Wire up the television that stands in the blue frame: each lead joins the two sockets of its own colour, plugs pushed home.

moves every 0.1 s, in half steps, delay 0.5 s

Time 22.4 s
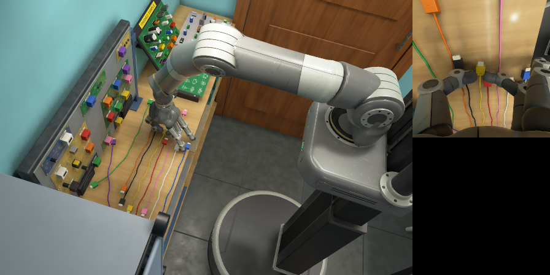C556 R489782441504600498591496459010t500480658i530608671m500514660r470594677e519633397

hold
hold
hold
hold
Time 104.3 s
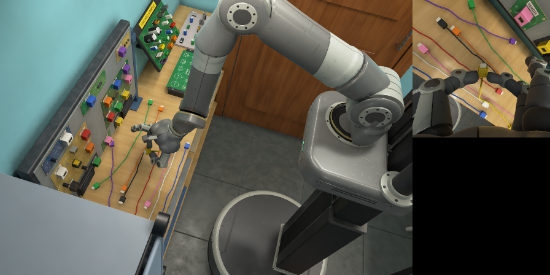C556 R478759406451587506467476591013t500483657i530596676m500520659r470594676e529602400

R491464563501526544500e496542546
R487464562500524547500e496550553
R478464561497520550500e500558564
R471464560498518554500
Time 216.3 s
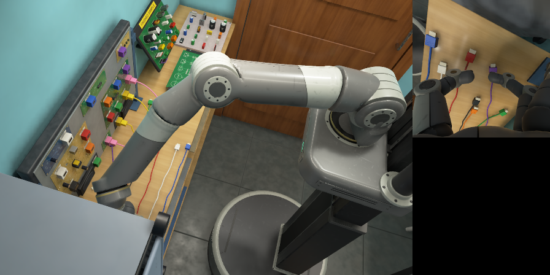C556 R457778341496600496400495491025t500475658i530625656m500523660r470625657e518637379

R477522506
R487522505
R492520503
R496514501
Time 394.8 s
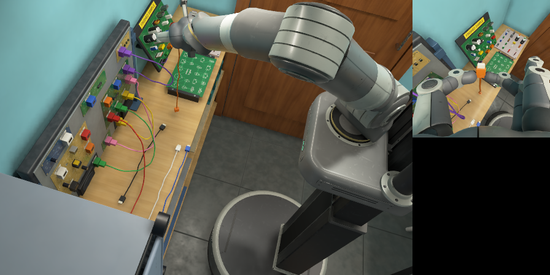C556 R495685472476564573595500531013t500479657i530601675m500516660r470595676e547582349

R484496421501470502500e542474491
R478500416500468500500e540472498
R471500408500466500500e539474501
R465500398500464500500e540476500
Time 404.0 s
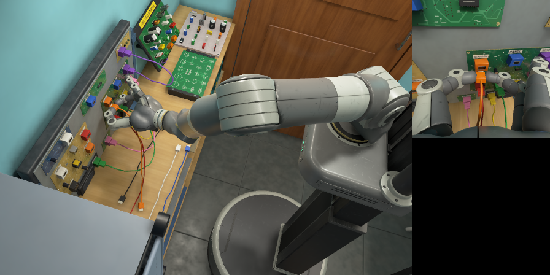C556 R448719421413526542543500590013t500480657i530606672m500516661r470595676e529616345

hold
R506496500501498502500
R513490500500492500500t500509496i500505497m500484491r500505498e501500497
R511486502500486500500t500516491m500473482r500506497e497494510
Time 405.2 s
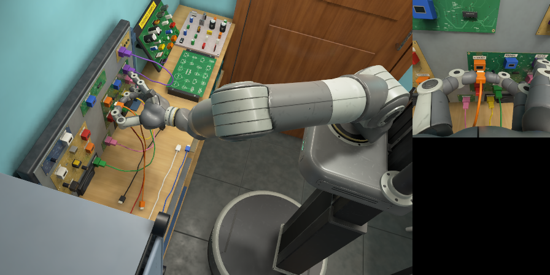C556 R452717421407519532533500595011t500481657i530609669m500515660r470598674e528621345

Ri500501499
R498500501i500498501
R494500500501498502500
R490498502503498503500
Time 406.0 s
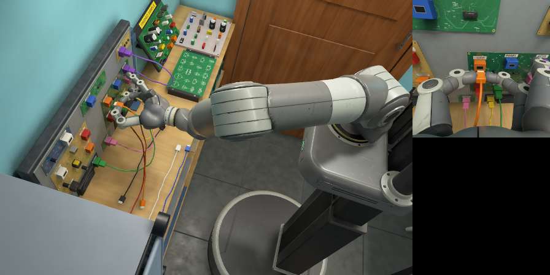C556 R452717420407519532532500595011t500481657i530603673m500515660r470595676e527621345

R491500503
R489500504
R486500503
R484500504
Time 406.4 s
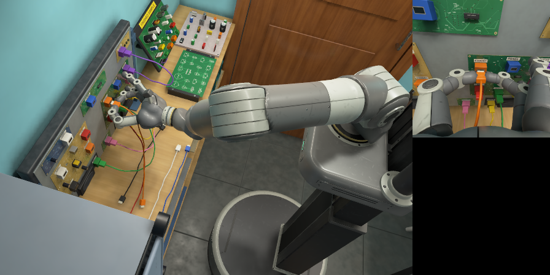C556 R449717421406517531532499595011t500481657i530601674m500515660r470595676e527623346

R481500505
R479500506
R477500506
R479500506
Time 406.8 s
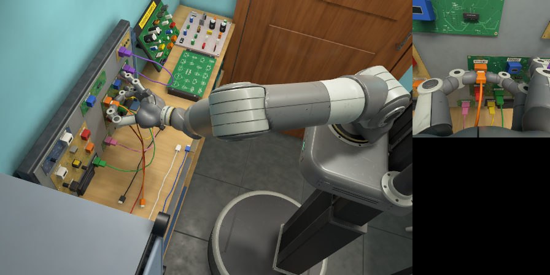C556 R448717421406517531532499595011t500481657i530601674m500515660r470595676e527623347

R475500507
R471500508
R467500510e498506501
R465500510
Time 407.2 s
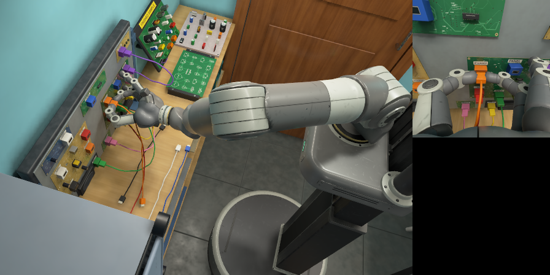C556 R447717422406517531532499595011t500481656i530601674m500516660r470595676e526623347

R462500512
R460500513
R460500513
R465500510
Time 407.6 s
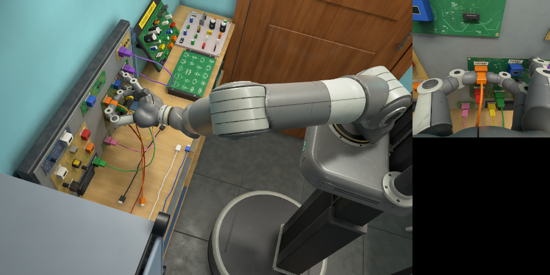C556 R447717422406517531531499595012t500481656i530601674m500516659r470595676e526623348

R483500506
R499500503
R499500503
R496500501
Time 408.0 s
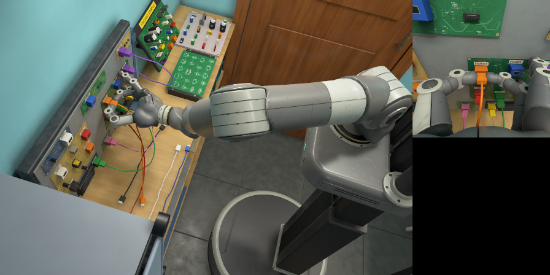C556 R446717422406517531531499595012t500482655i530601674m500517658r470595676e526624347

hold
hold
R498500501500500500500
hold
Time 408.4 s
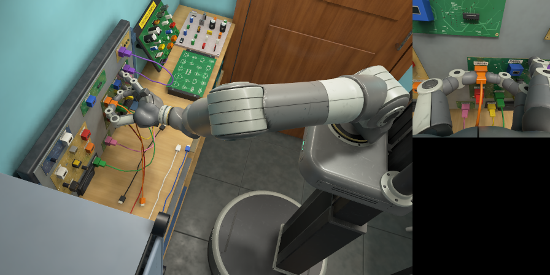C556 R447717422406516531531499595011t500481656i530601674m500516659r470595676e526623347

hold
hold
R500500500
hold
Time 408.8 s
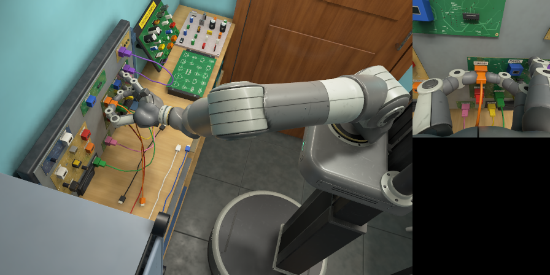C556 R447717422406516531531499595011t500481656i530601674m500516659r470595676e526623347

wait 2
Rt500517490i500499500m500471481
Rt500507496m500486493
Rt500499500i500501500m500499500
Rt500498500i500501500m500501500
Rt500497500m500502500
Rt500497500m500503500
hold
Rt500498500
Rt500498500
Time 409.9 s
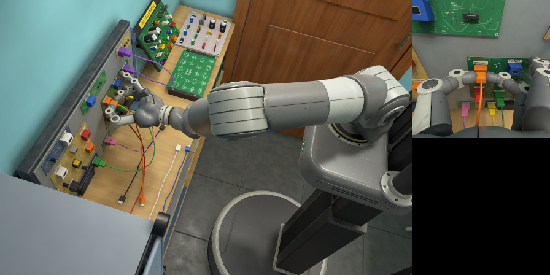C556 R447717422406516531531499595013t500480657i530601674m500517660r470595676e526623347

R504500501501500502500i500502499r500502499
R508502499502500506500t500500501i500512492m500501500r500515492
R512502498503502508500i500517488r500520489
R516502496503502508500i500517488r500520488
Ri500513490r500515489
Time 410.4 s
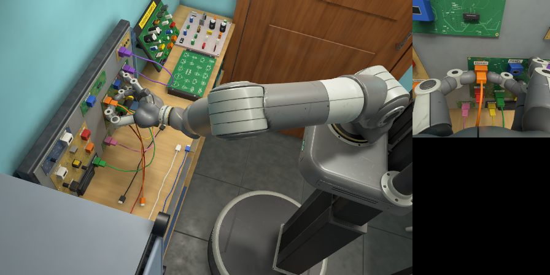C556 R447717421406516531531499595019t500478657i530601674m500520660r470595676e526623347

R504500499501500502500i500508493r500511491
R500500500i500505496
hold
Rt500502501m500497500r500502498
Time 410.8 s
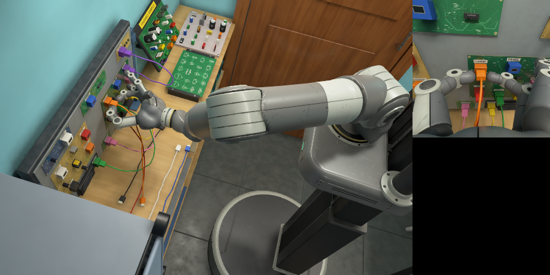C556 R448717421406513532532499595021t500477657i530610669m500521660r470607670e526625346

Rt500505501m500495500
Rt500505500m500495500
Rt500505500m500495500
Rt500505497i500499501m500491495r500498502
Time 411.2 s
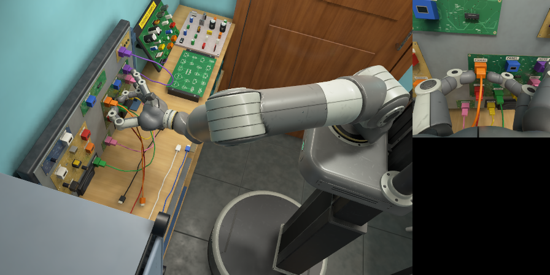C556 R450717421406511532532499595021t500477657i530624658m500521660r470623658e526627346

Rt500512492i500496504m500478486r500495504
Rt500519486i500492507m500468476r500493506
R496500501i500491507r500492506
R492500503t500520487i500492506m500468478r500492506
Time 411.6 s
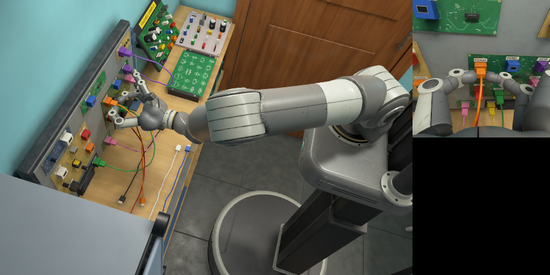C556 R450717421406511532532499595014t500480658i530624657m500518661r470624657e526627346

R489500504i500492506r500492506
R485500505i500492505r500492505
R481500507i500492505r500492505
R481498507i500493504r500492505
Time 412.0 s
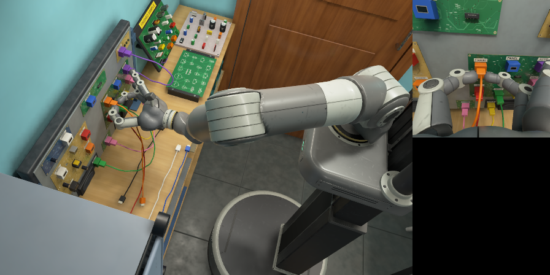C556 R450717421406511532532499595011t500481658i530621660m500516659r470620660e526627346

R477498506i500493504r500492505
R473498508i500493504r500492505
R471498508i500494503r500491504
R467498510
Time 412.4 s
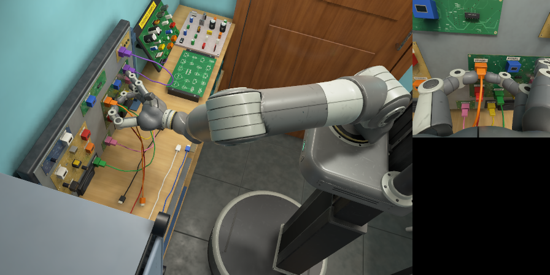C556 R449717421406511532532499595011t500482657i530609669m500516659r470609668e526627347

R466498510i500497501r500496502
R464498511i500497501
R462498512
R464498511t500520490i500497501
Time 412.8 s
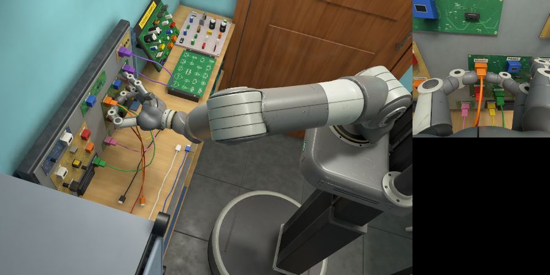C556 R449717421406511532532499595011t500482656i530601674m500516658r470600674e526627347

R477498506
R492498503e501502497
R496498501e503504490
Re500502500
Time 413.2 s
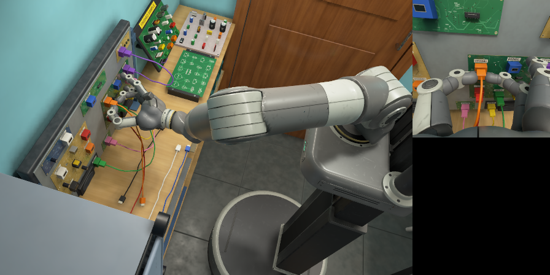C556 R448717421406511532532499595012t500481655i530596676m500517657r470595676e525627347

hold
hold
R498502501500500500500
hold
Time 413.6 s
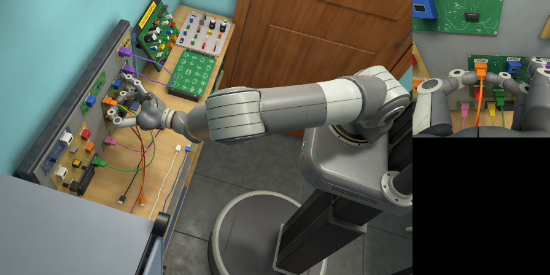C556 R449717421406511532532499595011t500481656i530594676m500516658r470595676e526627347

hold
hold
R500500500
hold
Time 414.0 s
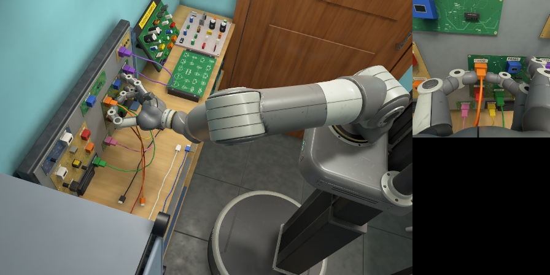C556 R449717421406511532532499595011t500481657i530594676m500516659r470595676e526627347

hold
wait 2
Rt500512493m500480489
Rt500501499m500497499
Rt500499500m500501500
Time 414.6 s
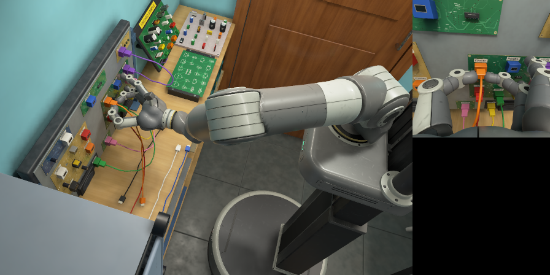C556 R449717421406511532532499595011t500481657i530594676m500516659r470595676e526627347

Rt500497500m500502500
Rt500496500m500503500
Rt500495500i500507497m500505500r500507497
R498500501t500495500i500516491m500505500r500517491
Rt500497500i500517491r500517490
Rt500499501i500516490r500515490
Ri500514490m500500501r500512491
R505496496498500501500i500512490r500512491
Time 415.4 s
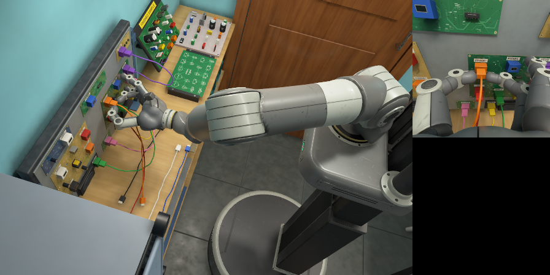C556 R449717421406511532532499595016t500479657i530594676m500518659r470595676e526627346

R513488489492500503500i500509493r500509493
R525480476489500504500
R541476460487500505500i500503498r500502498
R550472445491500503500e526462465
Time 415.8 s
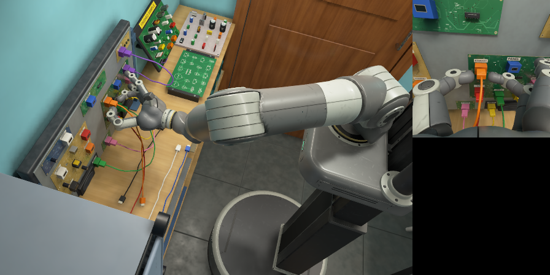C556 R449717421406511532532499595025t500475657i530609668m500523659r470610668e526627347

R554470438494500502500e533462456
R554470433r500503497e538460452
R554470433e541460455
R557470434502500499500
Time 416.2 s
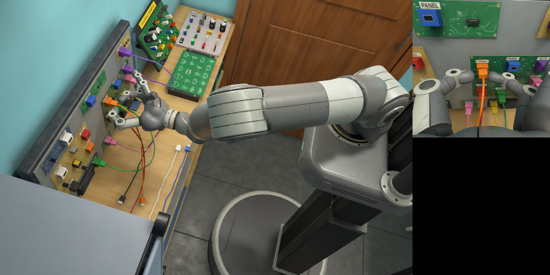C556 R452715418406511531532504595025t500475658i530624658m500523660r470624658e527623346

R560470438504496494500
R553478442508490486500
R538494448514484474500
R520512450520480467500
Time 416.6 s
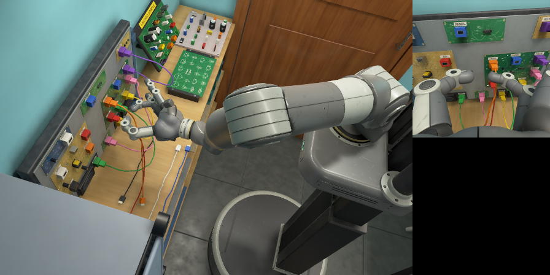C556 R464708405405511531532510594025t500475658i530625657m500523660r470622660e534614337

R505528449527474463500
R494542449531472461500e526472495
R488552451529470464500e517490487
R489558453528468466500e506504487
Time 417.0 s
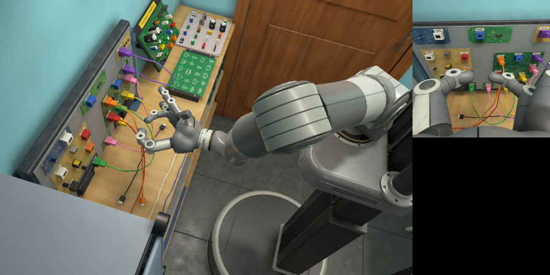C556 R477702390405516528529505596025t500475658i530625657m500523660r470622660e544602330

R491562458527466469500e497514491
R494564462522464473500e489518498
R498564465516462475500e479520508
R500562470512462474500
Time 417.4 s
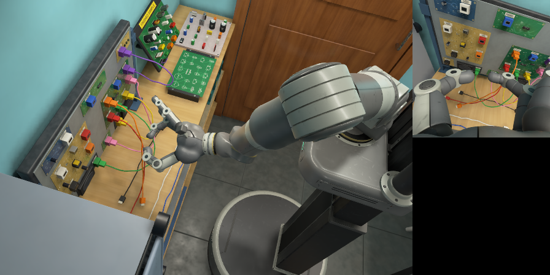C556 R479707380408534517512484598025t500475658i530625657m500523660r470622660e551593329

R504560477509462473500
R506556483505462473500
R508548486503464473500e466508540
R509540490501464474500e471508536
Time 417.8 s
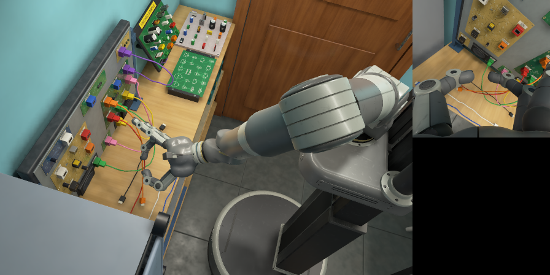C556 R477721370416553504481463591025t500475658i530625657m500523660r470622660e551596326

R510536492501466474500e473508537
R509534497503468473500e476508534
R508530499504468475500e478512527
R509528501506466475500e480516522
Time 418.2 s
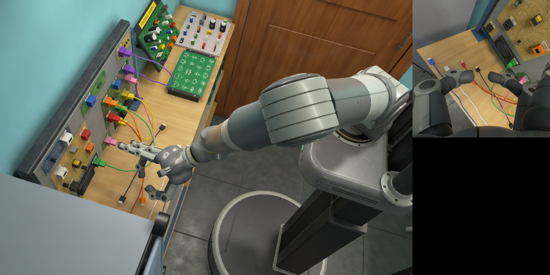C556 R477736363429569487449462577025t500475658i530625657m500523660r470622660e544600332

R511528500507466474500e483522513
R507528502508464476500e484528504
R503528503511460477500e485538495
R496528508515460477500
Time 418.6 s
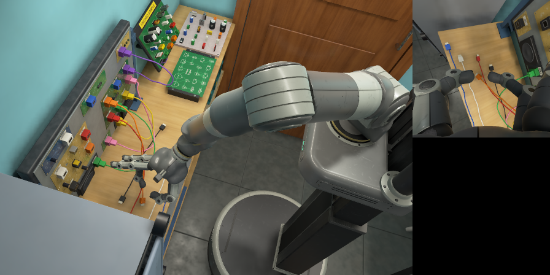C556 R480746360452583471422474557025t500475658i530625657m500523660r470622660e538602339

R486528509515464484500
R480528509513470489500
R478526510508480493500
R481518507
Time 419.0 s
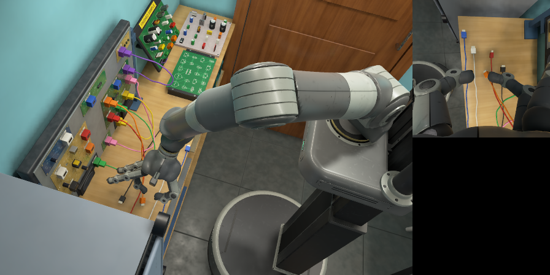C556 R482753360477591466406488533025t500475658i530625657m500523660r470622660e534607342

R491508503503498501500
hold
hold
hold
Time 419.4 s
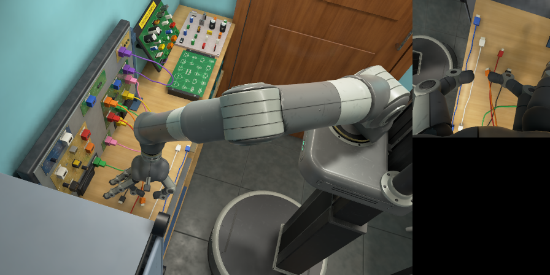C556 R480759362498596472400499505025t500475658i530625657m500523660r470622660e531618340

R515496499498498501500t500497500m500504500
R528488496497496503500
R534474500497492510500t500497500
R534464507495486515500
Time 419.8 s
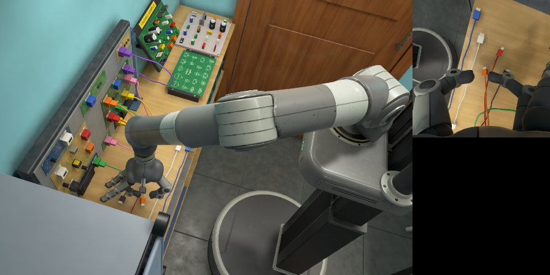C556 R477762363500597474400500501025t500475658i530625657m500523660r470622660e530621340

R523464515496484518500e515460501
R510478522502482523500
R493514522517486528500
R480548520527492528500
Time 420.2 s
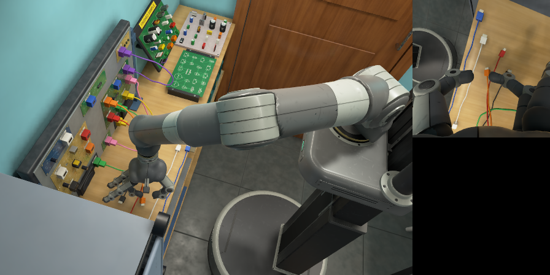C556 R480760363499596473400499500029t500473658i530625657m500525660r470622660e530619340

R473572514530496525500e514574433
R469580509530500523500e517594430
R476570504521502518500e515582448
R484550502512502510500e510562469
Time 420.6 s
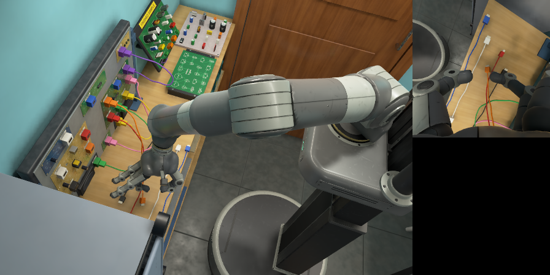C556 R485754366488595471402484488032t500472658i530625657m500527660r470622660e534610340

R491526499507502506500e506536483
hold
R499502498
hold
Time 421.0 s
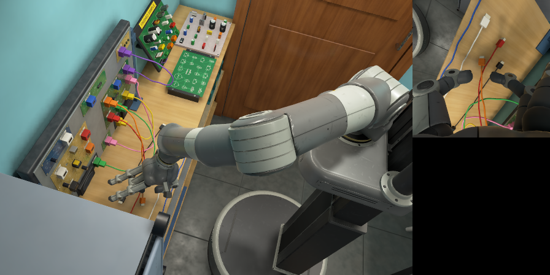C556 R479767370470595491407469479032t500472658i530625657m500527660r470622660e537624328

R500500500
hold
R497506499501498496500
R491520499502498489500
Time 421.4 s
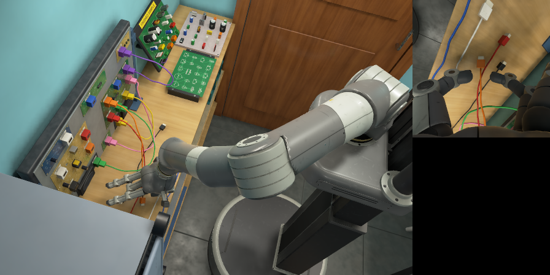C556 R477774370465594497409465478032t500472658i530625657m500527660r470622660e538632323

R487530500504500488500
R485534499502500489500
R489532498501498491500e487528516
R494526500
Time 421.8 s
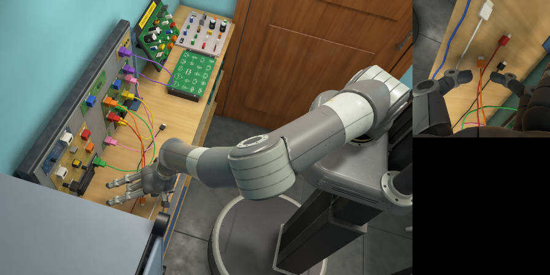C556 R477774370466594497409466478032t500472658i530625657m500527660r470622660e538632323

R496516499
hold
hold
hold
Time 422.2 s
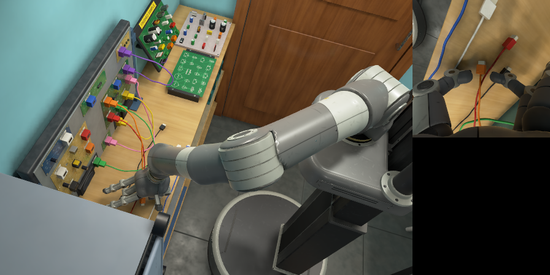C556 R474780370473596498406474477032t500472658i530625657m500527660r470622660e534635328

Rt500507500m500494500r500503497
hold
hold
Rm500494500r500503497
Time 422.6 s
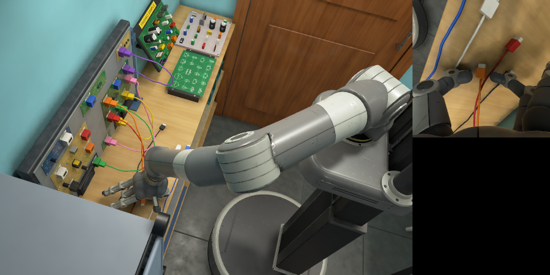C556 R473784370475597499406476476032t500471658i530625657m500527660r470622660e533638329

Rm500494500
Rt500498500
Rt500500499m500497498
Rt500503498i500498502m500494497r500502498
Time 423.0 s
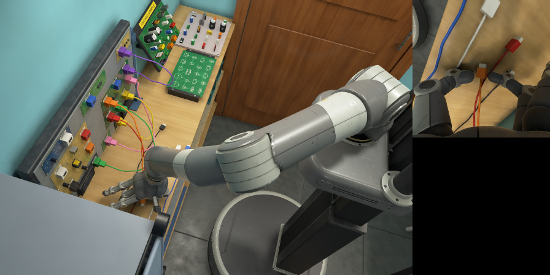C556 R474784370476597499406476476024t500475658i530625657m500522660r470621660e533638329

Rt500506498i500493506m500492496r500497502
Rt500506498i500492507m500492496r500494505
R500498500i500492507r500493505
R502490499i500492506r500495504
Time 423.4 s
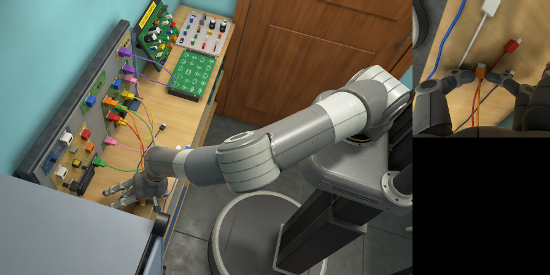C556 R474784370476597499406476476019t500476658i530625657m500518661r470621661e533638329

R504482499t500505498i500492506r500496503
R506476500i500493505r500494504
R507474502i500493504m500492496r500497502
R504478501i500496502
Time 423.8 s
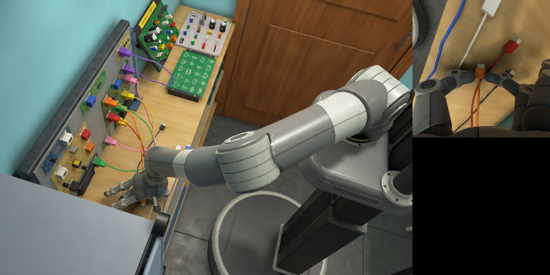C556 R474784370476597499406476476016t500477657i530619662m500516660r470614666e533638329

R504486501i500497502r500499501
Ri500494503
hold
Ri500496502r500501499
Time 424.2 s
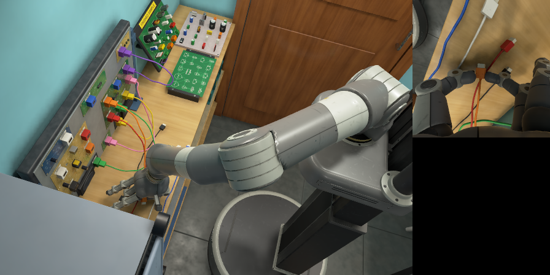C556 R474780370475597498406475476015t500478657i530610669m500516660r470608670e534635328

Ri500496502r500501499
R504494499497502499500
R509484497495502498500i500496502r500497501e503482501
R516478496487504498500r500496502e494476517
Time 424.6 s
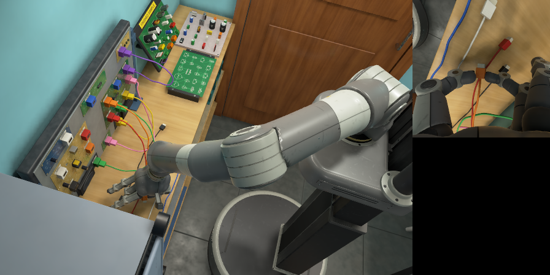C556 R475777370475597498406475476015t500478657i530603673m500516660r470607671e535632328

R520474491473508497500i500498501r500495503e480464544
R520474491461512499500r500494503e467460572
R514474491453514505500e460468594
R507474489450514508500e459478604
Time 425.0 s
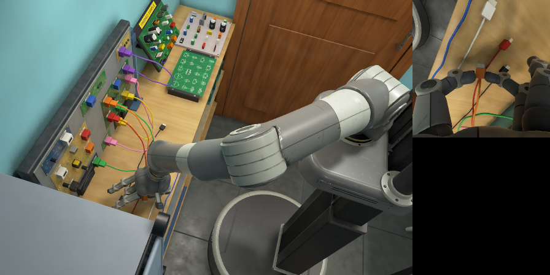C556 R476776369475597497406475477015t500478657i530599675m500516660r470607670e534631328

R500472489450514514500i500499500r500497501e463488607
R495470491454516519500r500497501
R490468495458520520500
R485466499463526520500
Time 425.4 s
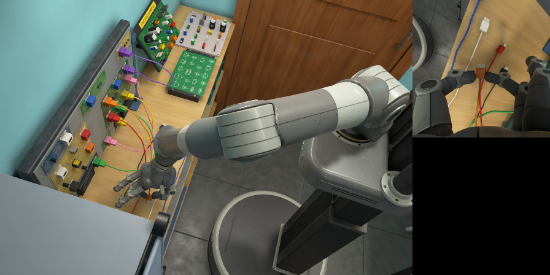C556 R479771367475595482405473487015t500478657i530597676m500516660r470602673e531624337

R480464503467532521500
R477464506473538518500e494498560
R474464510478546516500
R473466512481552511500
